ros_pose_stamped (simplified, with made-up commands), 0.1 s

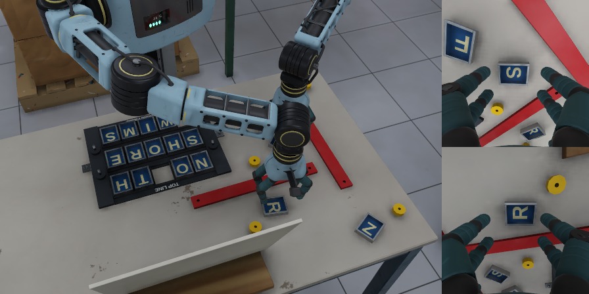R 576 -20 66, 0 0 -100, -48 -88 0, 65, tips 19 -41 131, 19 41 131, -19 41 131, -19 -41 131. L 443 123 63, 0 0 -100, 90 44 0, 66, tips 19 41 131, 19 -41 131, -19 -40 131, -19 40 131. Base. Camera 928 -456 900, -50 38 -78, 61 80 0
right_pose: {position: {x: 0.5765, y: -0.0199, z: 0.0659}, orientation: {x: 0.969, y: -0.247, z: 0.001, w: 0.000}}
right_gripper: {position: 0.0653}
right_thumb: {thumb_x: 0.0186, thumb_y: -0.0406, thumb_z: 0.1311}
right_index: {index_x: 0.0186, index_y: 0.0409, index_z: 0.1315}
right_middle: {middle_x: -0.0186, middle_y: 0.0409, middle_z: 0.1314}
right_ring: {ring_x: -0.0186, ring_y: -0.0406, ring_z: 0.1312}
left_pose: {position: {x: 0.4430, y: 0.1226, z: 0.0632}, orientation: {x: -0.528, y: -0.849, z: 0.000, w: 0.001}}
left_gripper: {position: 0.0656}
left_thumb: {thumb_x: 0.0186, thumb_y: 0.0411, thumb_z: 0.1308}
left_index: {index_x: 0.0186, index_y: -0.0407, index_z: 0.1312}
left_middle: {middle_x: -0.0186, middle_y: -0.0404, middle_z: 0.1311}
left_ring: {ring_x: -0.0186, ring_y: 0.0405, ring_z: 0.1313}
base: {forward: 0.0000, left: 0.0000, turn_left: 0.000}

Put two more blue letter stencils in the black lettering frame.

right_pose: {position: {x: 0.5768, y: -0.0222, z: 0.0658}, orientation: {x: 0.969, y: -0.247, z: 0.001, w: -0.001}}
right_gripper: {position: 0.0657}
right_thumb: {thumb_x: 0.0186, thumb_y: -0.0399, thumb_z: 0.1311}
right_index: {index_x: 0.0186, index_y: 0.0415, index_z: 0.1315}
right_middle: {middle_x: -0.0186, middle_y: 0.0415, middle_z: 0.1313}
right_ring: {ring_x: -0.0186, ring_y: -0.0410, ring_z: 0.1312}
left_pose: {position: {x: 0.4433, y: 0.1204, z: 0.0634}, orientation: {x: -0.528, y: -0.849, z: -0.001, w: 0.002}}
left_gripper: {position: 0.0664}
left_thumb: {thumb_x: 0.0186, thumb_y: 0.0413, thumb_z: 0.1308}
left_index: {index_x: 0.0186, index_y: -0.0416, index_z: 0.1311}
left_middle: {middle_x: -0.0186, middle_y: -0.0410, middle_z: 0.1311}
left_ring: {ring_x: -0.0186, ring_y: 0.0408, ring_z: 0.1313}
base: {forward: -0.0002, left: -0.0002, turn_left: -0.002}
